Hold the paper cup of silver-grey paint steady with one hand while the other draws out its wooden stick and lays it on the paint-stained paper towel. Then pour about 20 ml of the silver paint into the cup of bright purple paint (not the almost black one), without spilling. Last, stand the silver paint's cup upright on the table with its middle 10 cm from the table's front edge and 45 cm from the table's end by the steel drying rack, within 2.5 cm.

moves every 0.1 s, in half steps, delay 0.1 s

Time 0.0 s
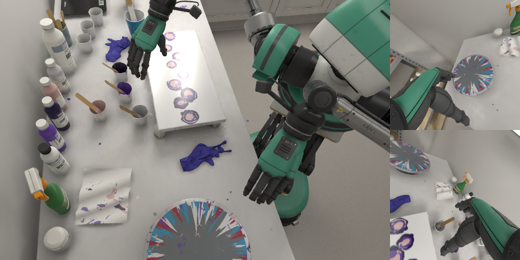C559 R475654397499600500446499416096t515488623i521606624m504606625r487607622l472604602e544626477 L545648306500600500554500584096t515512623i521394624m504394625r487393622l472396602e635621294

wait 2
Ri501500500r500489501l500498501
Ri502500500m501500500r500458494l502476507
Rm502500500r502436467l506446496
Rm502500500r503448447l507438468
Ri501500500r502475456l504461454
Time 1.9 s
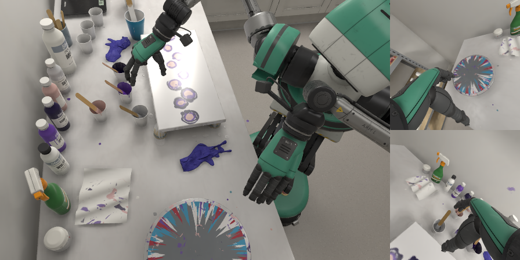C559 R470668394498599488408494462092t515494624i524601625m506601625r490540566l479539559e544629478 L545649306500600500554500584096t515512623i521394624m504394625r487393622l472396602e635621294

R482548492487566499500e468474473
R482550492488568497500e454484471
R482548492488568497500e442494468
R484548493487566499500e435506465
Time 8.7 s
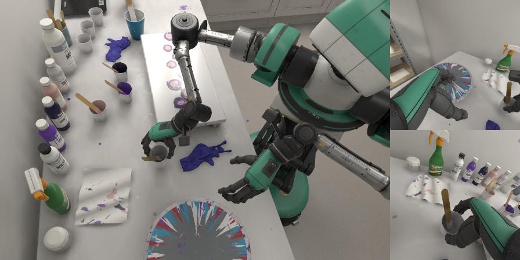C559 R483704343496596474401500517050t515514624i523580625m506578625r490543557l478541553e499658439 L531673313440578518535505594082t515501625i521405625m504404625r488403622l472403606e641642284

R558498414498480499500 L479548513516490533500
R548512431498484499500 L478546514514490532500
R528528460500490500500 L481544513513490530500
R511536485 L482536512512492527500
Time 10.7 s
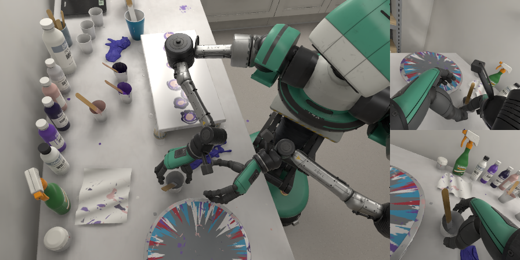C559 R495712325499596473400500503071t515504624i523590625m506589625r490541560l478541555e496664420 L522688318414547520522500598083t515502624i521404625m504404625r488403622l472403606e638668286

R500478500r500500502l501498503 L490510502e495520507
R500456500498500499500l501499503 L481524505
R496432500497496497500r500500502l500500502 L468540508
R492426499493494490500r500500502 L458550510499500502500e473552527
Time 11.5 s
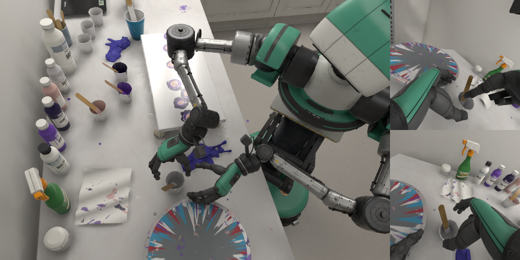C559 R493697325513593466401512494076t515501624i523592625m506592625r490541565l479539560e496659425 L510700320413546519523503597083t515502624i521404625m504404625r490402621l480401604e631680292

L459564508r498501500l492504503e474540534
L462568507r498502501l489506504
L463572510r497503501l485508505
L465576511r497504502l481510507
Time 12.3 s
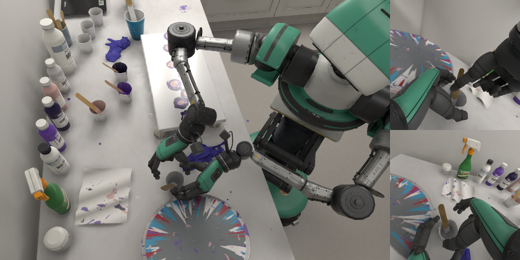C559 R492697325515593465401513494076t515501624i523592625m506592625r490541565l479539560e496659427 L499704323414550512523518596083t515502624i521404625m506404625r493404621l478404606e620685302

L502520501m498500500l477509503
R497500503
L497522501l478510503
R497502497 L498520499515500500500l479510503
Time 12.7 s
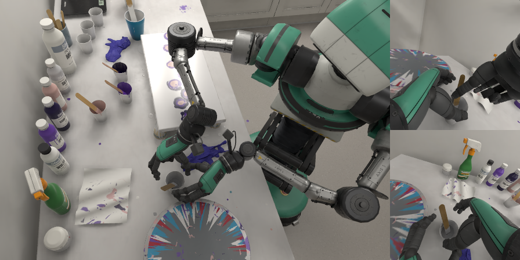C559 R493697325514593465401513494076t515501624i523592625m506592625r490541565l479539560e496659427 L500702321413549512523518596084t515502624i521404625m505404625r493403622l477399604e621684300

Ll480510503
L499518502
L498518504
L497516503l481508502
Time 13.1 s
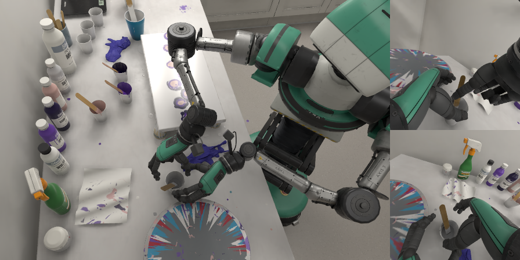C559 R493697324514593465401513494076t515501624i523592625m506592625r490541565l479539560e496659427 L500701321413548512523517596084t515502624i521404625m505404625r493403622l477401605e621684300

L497516503
L498514504l482507502
L498514504l483507502
L499514502l484507502
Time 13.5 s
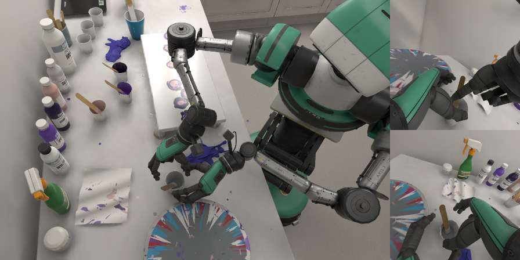C559 R493697324514593465401513494076t515501624i523592625m506592625r490541565l479539560e496659427 L500701321413548512523516596084t515502624i521404625m505404625r493403622l475402606e621683299

Ll485506502
R498502499502502501500 L505516504l486506501
R500502500503502503500 L512514507l487505501
L520514509l487505501
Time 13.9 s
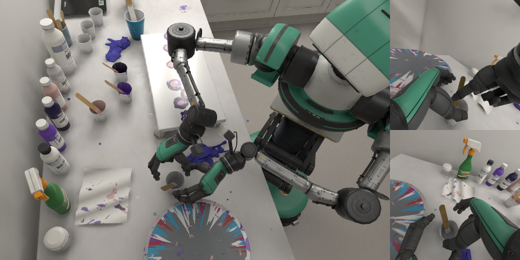C559 R493697324514593466401512494076t515501624i523592625m506592625r490541565l479539560e496659427 L501701321413548513523515596084t515502624i521404625m505404625r493403622l475402606e622684299

R498502499499498497500 L526514509l488505501
R500510500501502503500 L529514508l489504501e523506488
R505520502506506511500 L532512507l489504501
R512534503511510516500 L531512505l490504501
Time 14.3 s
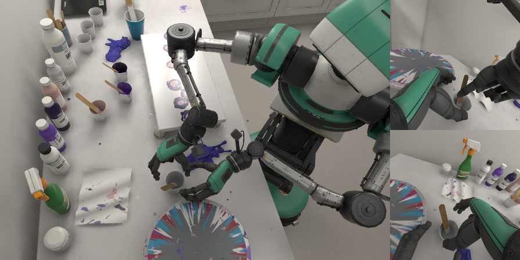C559 R493698325511594467401510496076t515501624i523592625m506592625r490541565l479539560e496659426 L506701322413548513523515596084t515502624i521404625m505404625r493403622l475403606e625684297

R512542503512510516500 L532512501l491503500
R508548501510508513500 L528512501l492502500
R502546501 L522510501l492502500
R499538502 L513510501l492501500
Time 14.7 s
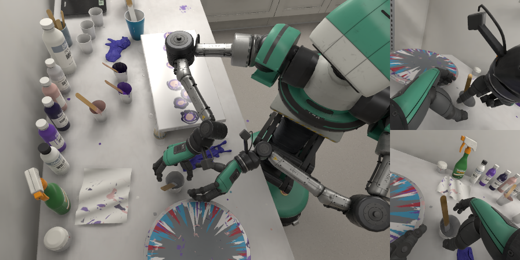C559 R494706325500596473400500502076t515501624i523592625m506592625r490541565l479539560e496662421 L512701322413548514523514596084t515502624i521404625m505404625r493403622l476403606e630685295

R499530502 Ll492500499
R500518500 Ll492500499
Ll492499499
Ll492499499
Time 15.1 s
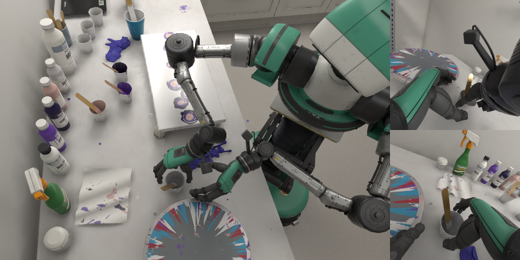C559 R494712325500596473400500502076t515501624i523592625m506592625r490541565l479539560e496664420 L513701322413548514523514596084t515502624i521404625m505404625r493403622l477403606e631686294

Ll492498498
Rt500502500i500498500m500498500 Ll492498498
Rt500505500i500495500m500495500 L500504500l492498498
Ri500495500 L503498499l492498498
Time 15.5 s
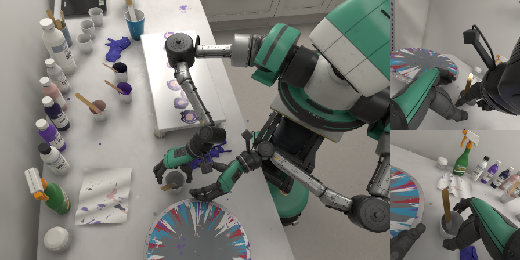C559 R494712326500596473400500502075t515502624i523591625m506592625r490541565l479539560e496664420 L513701322413548514523513596084t515502624i521404625m505404625r493403622l477401605e631686295

Rt500505500i500495500m500495500 L503492497l492498498e500490496
Rt500505500i500495500m500495500 L505486498l493498498
Rt500505500i500495500m500495500 L507478499l494498498
Rt500505500i500495500m500495500 L508472501l496497497
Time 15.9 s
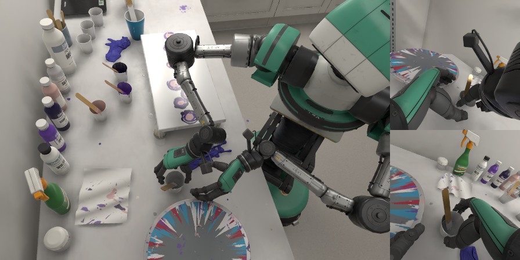C559 R494712325500596473400500502062t515508624i523585625m506585625r490541565l479539560e496664420 L514699322413548515523512597084t515502624i521404625m505404625r493403622l471402606e631684294

Rt500504500i500495500m500495500 L515470505504500500500l500499499
Rt500504500i500495500m500495500 L525474509507500499500l503501500
Rt500499500i501500500m500495500 L535476511510500498500
Ri500501500m500495500 L540480513512500499500e520494489
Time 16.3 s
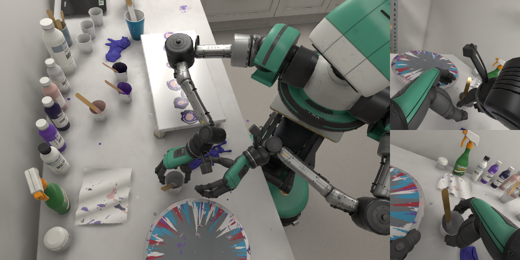C559 R494712325500596473400500502054t515511624i524580625m506579625r490541565l479539560e496664420 L517693323414548516523508597084t515502624i521404625m505404625r493403622l472405607e633683292

Rt500501500i500499500m501500500 L539482515512498499500
Rt500507500i500497500m500499500l500500499 L537482514510498498500
Rt500510500i500496500r500500497l500500497 L532486512509500500500
Ri500496500m500497500l501500497 L525490509506500501500
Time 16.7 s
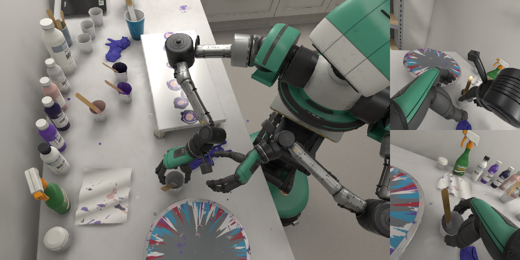C559 R494712325500596473400500502053t515511624i524580625m506578625r490541565l479539559e496664420 L525690326414547519522500598084t515502624i521404625m505404625r493403622l473406607e637683291

Ri499495499m500496499 L513494506504500500500
Rr500500497l501501498
Rl500500498
Ri500496500r499500497l500500498 L500500500
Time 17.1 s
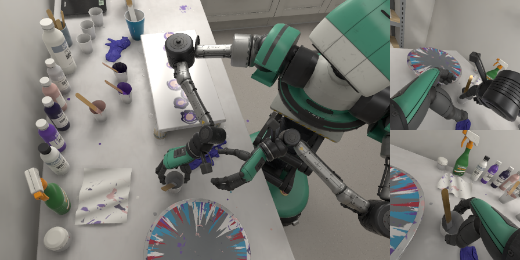C559 R494712325500596473400500502050t515513625i523579625m506577625r491541562l479540556e496664420 L528689328414547520522498598084t515502624i521404625m505404625r493403622l473406607e639683290

R500498500r499500497l500500498
R500490500
R499478502
R491474516r500501499l500501499
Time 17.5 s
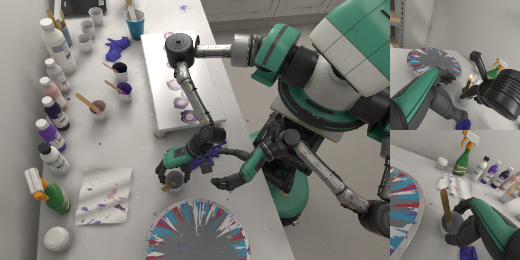C559 R494710325500596473400500502050t515513625i524579625m506577625r490541559l479540554e496664420 L528689327414547520522498598084t515502624i521404625m505404625r493403622l473406607e639683290

R482478536
R474486550
R472496553
R477510547
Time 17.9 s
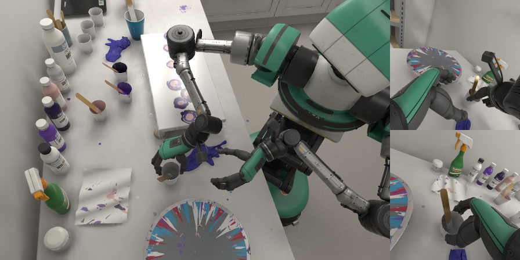C559 R490707333500596472400500502050t515513625i524579625m506577625r490541558l478541553e497661427 L528689328414547520522498598084t515502624i521404625m505404625r493403622l473406607e639683290

R483520534
R491522520
R497522507
R499514502
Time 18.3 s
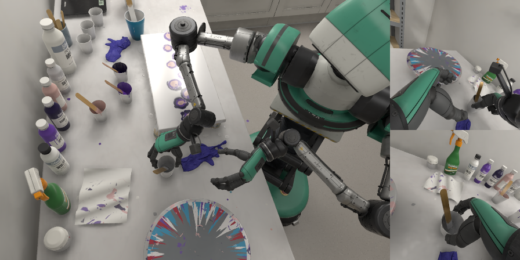C559 R487710339500596473400500502049t515513625i524579625m506577625r490541558l478541553e499660436 L528689327414547520522498598084t515502624i521404625m505404625r493403622l473406607e639683290

Rt502506499r500501500
Rt502507499i499495500m500496500
hold
Rt501506500i500496500m500497500
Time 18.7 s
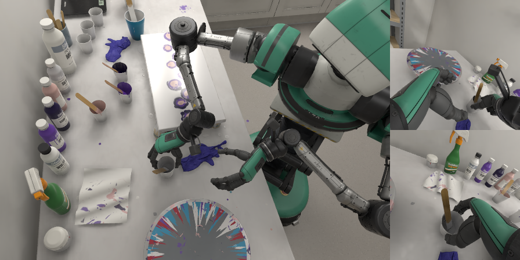C559 R487712339500596473400500502049t516513624i524578625m506576625r490542558l478541553e499660436 L528689328414547520522498598084t515502624i521404625m505404625r493403622l473406607e639683290

Rt500503500i500499500m500499500
Rt499500500i500501500m500501500 L497502501
Rt500499500i500502500m500502500
Rt500498500i500502500m500503500
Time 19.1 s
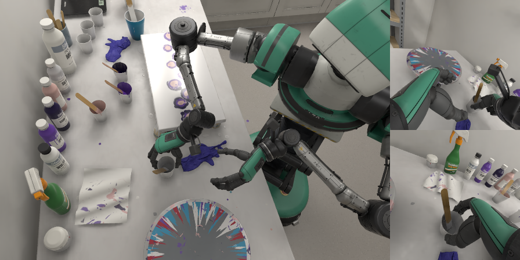C559 R487712339500596473400500502051t516513624i524579626m506577625r490542558l478541553e499660436 L527689328414547520522498598084t515502624i521404625m505404625r493403622l473406607e639683290

Rt500498500i500503500m500503500
Rt500496500i500505500m500505500
Rt500491500i500510500m500511500r500500502l501499502
Rt500491500i500510500m500512500r500501504l501498503
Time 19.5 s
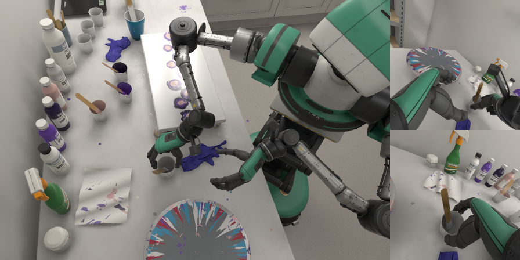C559 R487712339500596473400500502058t516509625i524583626m506581625r490542558l478541553e499660436 L527689328414547520522498598084t515502624i521404625m505404625r493403622l473406607e638683290

Rt499493500r500498506l500499505 L490506502
R500498500 L475514507e479500508
R500486500r500498503l500500503 L458526512e467504516
R500470500r500500502 L445534515498500499500e457508523
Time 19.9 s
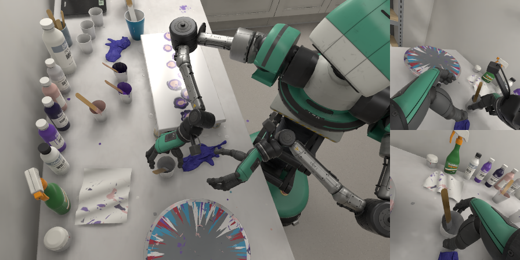C559 R487712339500596473400500502076t515501625i524592626m506592625r490540564l478539558e499660436 L524691328414547520522498598084t515502624i521404625m505404625r493403622l473406607e637683291

R500448500r500500502 L438540516e454512530
R498436499499500497500l501500501 L436540516497500501500e452512534
R490442498492492488500 L434538517e453512536
R481460498484484476500 L435540517e454512539
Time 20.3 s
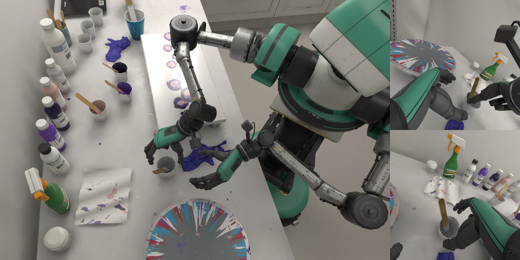C559 R487701338501596472400502502076t515501625i524592626m506592625r490540566l479539559e499658436 L511699331414547520522499598084t515502624i521404625m505404625r493403622l473406607e627685297

R477478497482482472500 L438538516e457510538
R479490497484486478500 L445536515e462508538
R488498497489492486500 L453534512e468506534
L458528510
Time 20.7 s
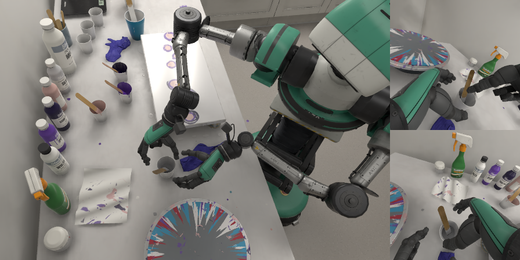C559 R483697338520591463402518489076t515501625i524592626m506592625r490540566l479539559e501655443 L499707334414547520522500597084t515502624i521404625m505404625r493403622l473406607e618687304

L464526508
L468524508
L473520508e486518531
L480514506e492522529
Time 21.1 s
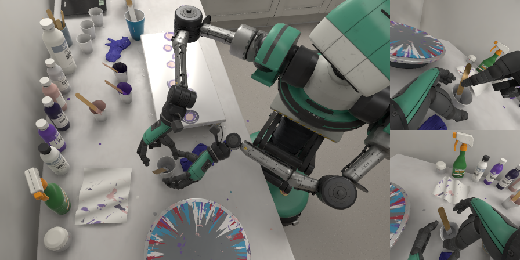C559 R483697337522590462402519489076t515501625i524592626m506592625r490540566l479539559e502655444 L491712336414547520522500597084t515502624i521404625m505404625r493403622l473406607e613689311

L488508503
hold
hold
hold
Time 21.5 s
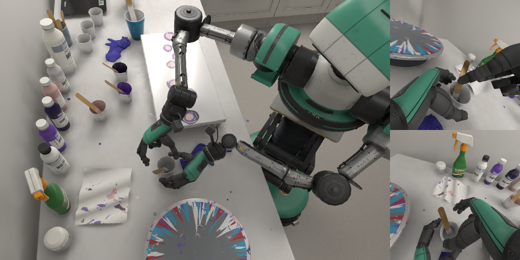C559 R483697337522590462402519489076t515501625i524592626m506592625r490540566l479539559e502655444 L489714336414547520522500597084t515502624i521404625m505404625r493403622l473406607e612691315

R492500499494492489500t500504500i500497500m500496500 Lt500495500i500505500m499505500r499503500l500506502
R484502497487486479500t500509500i500491500m500490500
R474504495481480470500t500511500i500489500m500488500 Lt500495500i500505500m499505500r499503500l500506501
R470504493475476463500t500511500i500489500m500488500 Lt500495500i500505500m500505500r500503500
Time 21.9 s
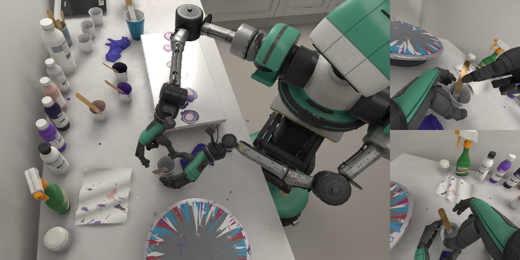C559 R482697337533585459406527481065t515506625i524586626m506586626r490540566l479539559e502654446 L489714336414547520522500598075t515498624i521408625m504407625r491406622l474414610e612691315

R466504492472472459500t500510500i500490500m500495500 Lt500495500i500506500m500505500r500503500l499499499
R465504491470472458500t500508500i500495500m500495500 Lt500495500i500505500m500505500r500503500l499498499
R465506489470472458500t500502500i500496500m500496500 Lt500495500i500505500m499505500r500503500l499497498
R465506489473474457500t500503500 Lt500495500i500505500m499505500r500503500l499497498
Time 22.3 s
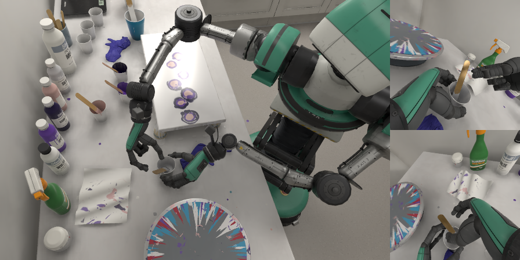C559 R476697335563563454423547457044t515518625i524576626m506577626r490540566l479539559e502655445 L489714336414547520522500598064t515493624i521414625m504413625r491410622l474418611e612691315

R468504488473474457500t500503499i500496499m500498499r500500499 Lt500495500i500505500m500505500r501504500l499492498
R471504487472474459500t500501500i500499500m500499500r499500500e477530429 Lt500495500i500505500m500505500r501504500
R474504489475478467500t500501500r499500500 Lt500496500i500505500m500505500r501504500
R480500491482484477500r500500501 Lt500501500i501500500m500505500r499504500
